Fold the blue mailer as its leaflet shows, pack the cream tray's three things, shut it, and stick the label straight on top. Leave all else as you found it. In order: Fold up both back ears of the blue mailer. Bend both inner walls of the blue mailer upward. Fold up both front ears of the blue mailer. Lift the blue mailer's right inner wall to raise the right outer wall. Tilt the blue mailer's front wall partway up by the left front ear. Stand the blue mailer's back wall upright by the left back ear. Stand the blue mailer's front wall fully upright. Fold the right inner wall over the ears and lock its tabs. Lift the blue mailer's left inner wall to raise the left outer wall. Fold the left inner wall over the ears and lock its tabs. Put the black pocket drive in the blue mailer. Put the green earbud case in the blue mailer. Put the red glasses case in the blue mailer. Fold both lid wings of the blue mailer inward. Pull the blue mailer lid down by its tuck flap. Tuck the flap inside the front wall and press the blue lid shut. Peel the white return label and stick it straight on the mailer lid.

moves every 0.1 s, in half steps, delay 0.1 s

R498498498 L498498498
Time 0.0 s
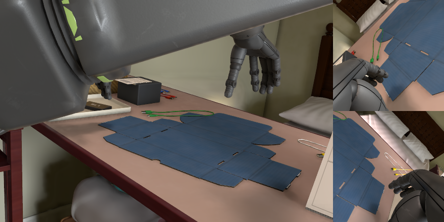C516 R537531407500600500569500572080t513490603i518589604m503590605r489590602l476588586e536482315 L457557469500600500430500428081t513510603i518411604m503410605r489410602l476412586e364513456

R495496495499502492500
R488490490497504481500e484466509
R475482479493508462500e466432518
R463474471490512445500e439394536
R454466461487516428500e408370557
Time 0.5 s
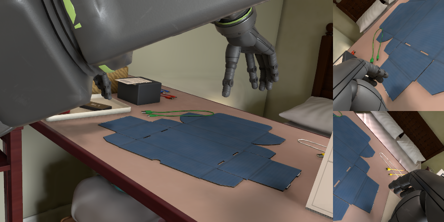C516 R534529404517599496571491570080t513490603i518589604m503590605r489590602l476588586e532474317 L457557469500600500430500428081t513510603i518411604m503410605r489410602l476412586e364513455

R449464456484520420500e374358577
R449464454483520416500e332358598
R451466457483520416500e289370610
R462468461485518426500e284402603
R472474466488516441500e312442586
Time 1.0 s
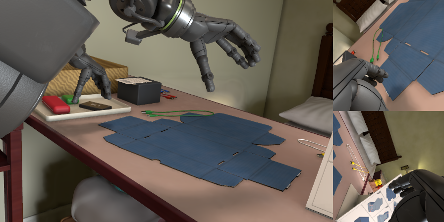C516 R526522397561578483566462564080t513490603i518589604m503590605r489590602l476588586e509451331 L457557469500600500431500428081t513510603i518411604m503410605r489410602l476412586e364513456

R482482474493510460500e370474558
Re427492534 L503498496
hold
hold
hold
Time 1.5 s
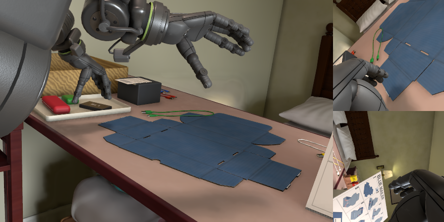C516 R524519393576561477560450562080t513490603i518589604m503590605r489590602l476588586e483443342 L457557469500600500430500428081t513510603i518411604m503410605r489410602l476412586e364513456

hold
hold
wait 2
R501498494
hold
hold
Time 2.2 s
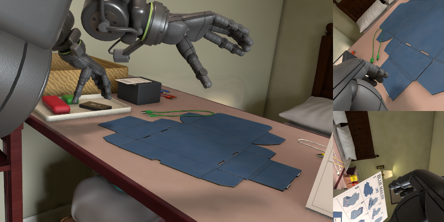C516 R524519393576561477560450563080t513490603i518589604m503590605r489590602l476588586e483443342 L457557470500600500430500428081t513510603i518411604m503410605r489410602l476412586e364513456

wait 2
R498496498 L500494498
R498486498e501488504 L500484498e502486500
R501470496e501472504 L500470498e502472500
R501454496e501456504 L501454496e502454500
R501440496e500446498 L501440496e502444500
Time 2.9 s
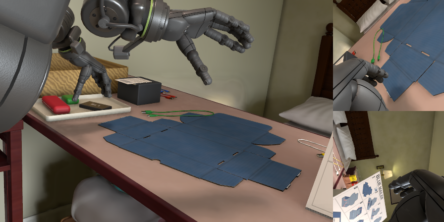C516 R524517393576561477560450563080t513490603i518589604m503590605r489590602l476588586e483441341 L457555470500600500431500428081t513510603i518411604m503410605r489410602l476412586e364511456

R499430496e499442494 L501430496e502440500
R501432496e499442496 L498432498e500442500
R500438498e500444500 L498436498e500442500
R500444498e501446504 L498442498e500444500
R500442498e502446502 L500440498e502444500
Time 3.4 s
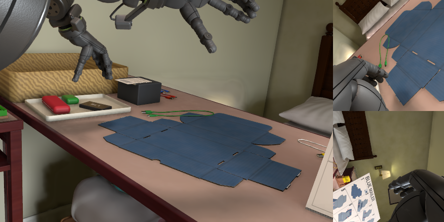C516 R524503393575561477560450562080t513490603i518589604m503590605r489590602l476588586e482427340 L457542469500600500431500428081t513510603i518411604m503410605r489410602l476412586e364497456

R501444496e502446502 L500442498e502444500
R499442496e502446502 L501442496e502444500
R499444496e501446504 L501444496e502444500
R499444496e501446504 L501444496e502444500
R501446496e501446506 L500446498e502446500
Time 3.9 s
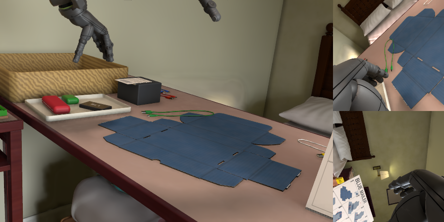C516 R524492393575561477560450563080t513490603i518589604m503590605r489590602l476588586e483416340 L457530469500600500430500428081t513510603i518411604m503410605r489410602l476412586e364486456

R500452498e502448513 L500452498e502446500
R500466498e502462513 L500464498e502458500
hold
hold
hold
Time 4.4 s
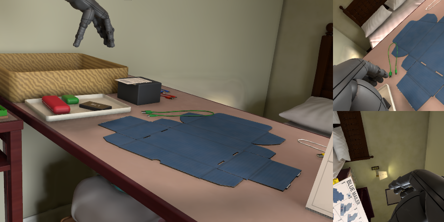C516 R524484393576561477560450563080t513490603i518589604m503590605r489590602l476588586e483409342 L457523470500600500430500428081t513510603i518411604m503410605r489410602l476412586e364478456

hold
B501502499
L499498496 B506511494
B513524487
B520536479
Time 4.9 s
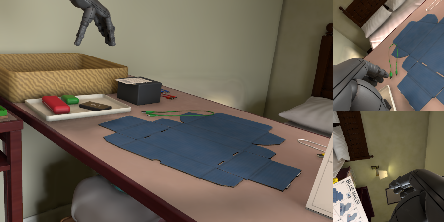C516 R524484393575562476561450562080t513490603i518589604m503590605r489590602l476588586e482409343 L458522471500600500430500429081t513510603i518411604m503410605r489410602l476412586e365478458

B525545474
B528550472
R498498500500502500500 B528550472
B525545475
B520536480
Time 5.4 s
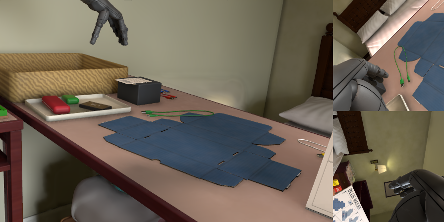C516 R521484412572561468567450556080t513490603i518589604m503590605r489590602l476588586e476409363 L463523495500600499423500436081t513510603i518411604m503410605r489410602l476412586e369479487

B513523487
B505510494
hold
hold
hold
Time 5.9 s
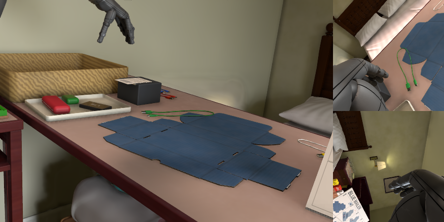C516 R521484415571562466569450553080t513490603i518589604m503590605r489590602l476588586e473408371 L465522501500600500421500439081t513510603i518411604m503410605r489410602l476412586e372478501

hold
hold
hold
hold
hold
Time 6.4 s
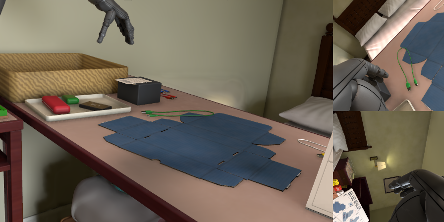C516 R521484417571561466569450553080t513490603i518589604m503590605r489590602l476588586e473409372 L465523502500600500421500438081t513510603i518411604m503410605r489410602l476412586e372478501

hold
hold
hold
R498502498502500502500
R496516497510504510500
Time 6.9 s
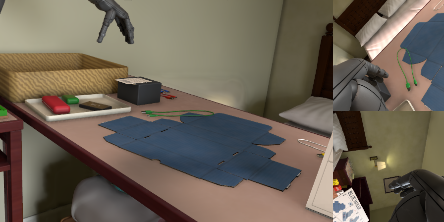C516 R521484417571562466569450553080t513490603i518589604m503590605r489590602l476588586e473408372 L465523502500600500421500439081t513510603i518411604m503410605r489410602l476412586e372478501

R492540501526514527500e530512501
R483574505544526549500e553520501
R469604515566544573500e578532498
R449628523585566593500e601548494
R427638535600596612500e620566487
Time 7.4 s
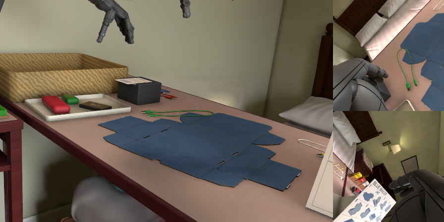C516 R517498418545586476588462528080t513490603i518589604m503590605r489590602l476588586e480411372 L465523502500600500421500439081t513510603i518411604m503410605r489410602l476412586e372478501

R408634550605628625500e634586479
R399614565603664637500e640606470
R408588581592698645500e640626458
R435558590570726653500e634644445
R479536592544746660500e622660431
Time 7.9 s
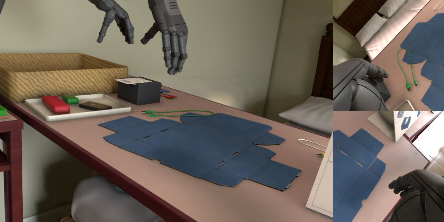C516 R496522433469584546558554439080t513490603i518589604m503590605r489590602l476588586e505428368 L465523502500600500421500439081t513510603i518411604m503410605r489410602l476412586e372478501

R536524584518756668500e604666417
R592528563495754674500e582666405
R640540533480744677500e561664401
R673558499474726676500
R685576464476706666500
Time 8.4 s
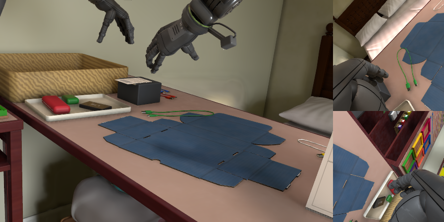C516 R509529449515565575402521501080t513490603i518589604m503590605r489590602l476588586e525459353 L465523502500600500421500439081t513510603i518411604m503410605r489410602l476412586e372478501

R682588435479682651500
R665590418483656629500
R638580413489628606500
R603564423492598578500
R567542445495564548500
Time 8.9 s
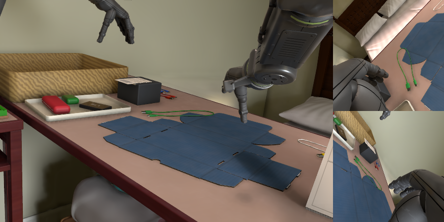C516 R544547434506590544488457590080t513490603i518589604m503590605r489590602l476588586e527482332 L465523502500600500421500439081t513510603i518411604m503410605r489410602l476412586e372478501

R534522468498534524500
hold
hold
hold
R498498500
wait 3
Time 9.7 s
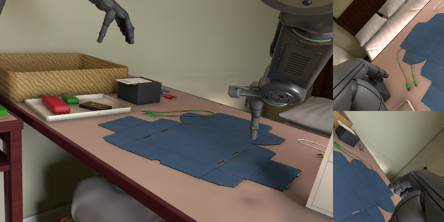C516 R549550430503591542506458591080t513490603i518589604m503590605r489590602l476588586e527483330 L465523502500600500421500439081t513510603i518411604m503410605r489410602l476412586e372478501

R498498502
hold
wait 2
R498502498 L512512500503504496500
R498508498 L528530505504510491500
R499516496 L551556509507520483500
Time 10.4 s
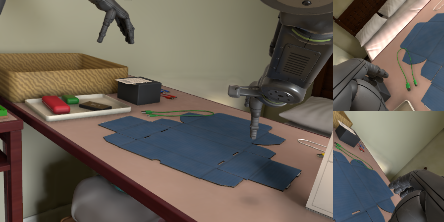C516 R549550430503591542506458591080t513490603i518589604m503590605r489590602l476588586e527484330 L466523502501600501421501439081t513510603i518411604m503410605r489410602l476412586e372479501

R499524496 L570578515510526477500
R499532494 L586596518513532474500
R499536494 L596606521514534470500
R499540494 L600612522514538468500
R499540494 L602614522514538466500
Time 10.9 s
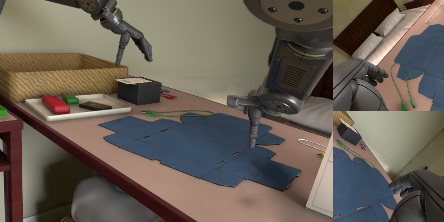C516 R549555430503591542506458591080t513490603i518589604m503590605r489590602l476588586e526488330 L481538505515599505413515454081t513510603i518411604m503410605r489410602l476412586e379486501

R499536494 L598610522514536466500
R499530494 L590602518514534470500
R499522494 L573584513512528476500
R499516496 L553562510509520481500
L531536506506512487500
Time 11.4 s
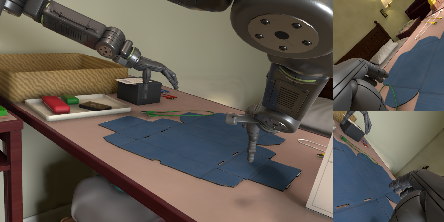C516 R549563429503591542506458591080t513490603i518589604m503590605r489590602l476588586e525493330 L501559510536593507410537478081t513510603i518411604m503410605r489410602l476412586e394500498

hold
hold
hold
hold
hold
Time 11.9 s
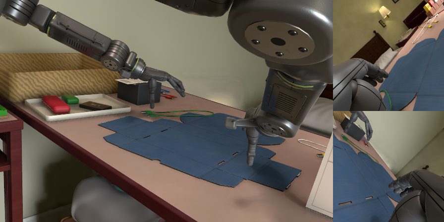C516 R549564429503591542506458591080t513490603i518589604m503590605r489590602l476588586e525495331 L505564511542591507411542484081t513510603i518411604m503410605r489410602l476412586e398505496

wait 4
R498522500 L498520500
R498542500 L498540500
R498556500 L498552498
R498550500 L498550498
R493534503 L499534494
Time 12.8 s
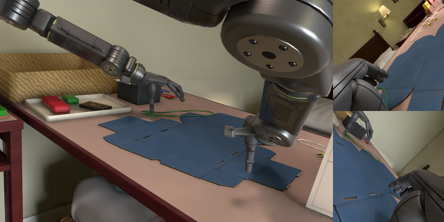C516 R549569429503591542506458591080t513490603i518589604m503590605r489590602l476588586e524499332 L505569511542591507411542484081t513510603i518411604m503410605r489410602l476412586e399508494

R487518504500502500500 L498516487
R473504491500504500500 L493506481500502500500
R456500474500506500500 L488500476500504500500
R442498459500508500500 L481500470500508500500
R436498452500508500500 L474498463500510500500
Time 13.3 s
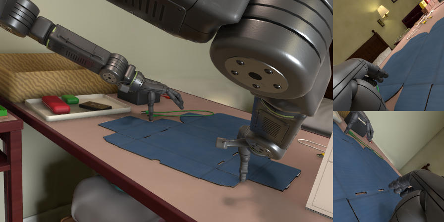C516 R544573427504591542508458590080t512490603i518589604m503590605r489590602l476588586e522503327 L505573508542591507411542485081t513510603i518411604m503410605r489410602l476412586e398512493

R432498449502508500500 L471498460500512500500
R432498449502508500500 L471498460500514500500
R432500451500510500500t501500500 L480500462500516500500
R432500451500510500500 L493500470500516500500
R429500455500512500500 L509500481498514500500t502501500
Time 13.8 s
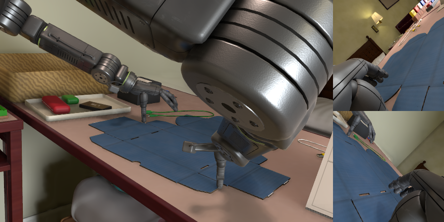C516 R531573417506591542514458590080t512489603i518589604m503590605r489590602l476588586e514509312 L500573500542591503410542494081t511510603i518411604m503410605r489410602l476412586e394511494

R433500457500514500500t502500500e451530444 L519500493500512500500
R445502466500514500500e459526458 L520502504500510500500
R462504475502510500500e469520470 L513504508
R479504484502506500500 Lt502498501
L501502504
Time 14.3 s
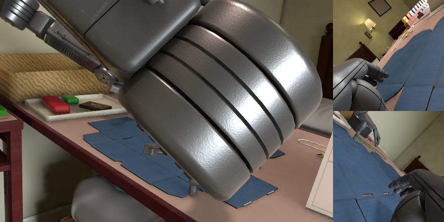C516 R520574410510591541521458588080t513491603i518589604m503590605r489590602l476588586e506514303 L503574500542591500409542501081t513512603i518411604m503410605r489410602l476412586e399507495

hold
Rt501497499
Lt499497501
hold
R504494501t500508501i500495501m500494500r500494500l500496502 L498496500t498493502i500505501m500506500r500506500l500504502
R510480502500498500500t500514501i500489501m500489500r500489500l500492504 L498486502500498498500t498488501i500511501m500511500r500511500l500508504
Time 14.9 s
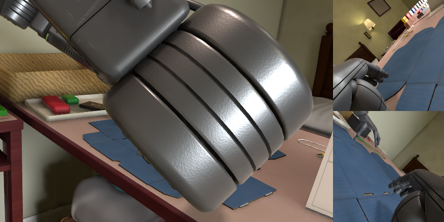C516 R519574409510591541522458588080t512492604i518588605m503588605r490589602l476587586e506514303 L503574500542591500409542501081t514510603i518412605m503412605r490411602l476413586e400506495

R519462506500496500500t500515501i500487501m500488500r500488500l500492504 L497474504t499488501i500513501m500512500r500512500l500508504
R528450511502494498500t500512500i500489500m500488500r500488500l500494503 L495464505500496500500t500488500i500511500m500512500r500512500l500506503
R540452517506490499500t500505500i500490500m500489500r500489500l501493503 L493458505498498498500t500489500i500510500m500511500r500511500l501508502
R554464528510484500500t500504500i500496500m500495500r500495500l501491502 L489458506499502494500t500493500i500503500m500502500r500506500l501507502
R565476536516478499500i500496500m500496500r500496500l500496501 L483466505498510487500t500499500m500501500r500501500
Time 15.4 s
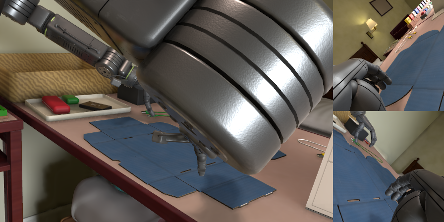C516 R526566412508590544517456588050t513508605i518570606m503571605r490571602l477574592e511507305 L502567501543590500410543499050t513492605i518429606m503429605r490429602l477426591e397503497

R572484541518476499500t500507500i500499500m500501500l500497500 L477476506498520479500t500498500i500501500m500501500r500501500l500503500
R574488542520476500500t500501500i500498500m500498500 L471482505496528475500t500486498i500508499m500506499
R576490542520476500500t500505500i500498500m500498500 L467486504495532471500t500499500i500501500m500502500r500502500
R576492542521476498500t500497500i500499500m500498500 L467492504495534471500t500494500i500503500m500503500e491516494
R576492542521476498500 L469498505495534469500t500506500i500498500m500500501e506526491
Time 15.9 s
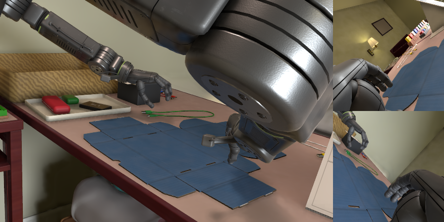C516 R541564421500583556502444583043t513513605i518568606m503569605r490569602l477571592e518505317 L498563502557582490419558513042t513487604i518432605m503431605r490431602l477429592e393503497

R575496544521476498500t500497500i500501500 L483514505496530475500e522534482
R577500548520476500500 L503532507497520483500m500499500e547538476
R566518549516480499500 L515544507t500502500
R550542548 L516546501
R528558538504494499500 L511540498
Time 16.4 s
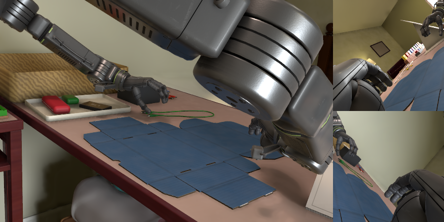C516 R554565431491575565490434574046t512510605i518569606m503569605r490569602l477571592e520509335 L498568503563575480429567522046t513490604i518431605m503431605r490431602l477429592e398508494

R508558524 L505534495
R496544513 L503524494
R490526508 L506512489
R488510510 L509504485
R488502512 L511500484
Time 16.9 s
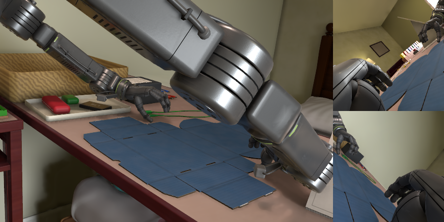C516 R556574436490574566489433573046t512510605i518569606m503569605r490569602l477571592e516517354 L499574502564575480429567522046t513490604i518431605m503431605r490431602l477429592e403513491

R488494510 L509494485
R491486506 L506486491
R493480503t501500500 L503480494
R496474501t502502500 L501474496
R494468501 L501470494t502497501
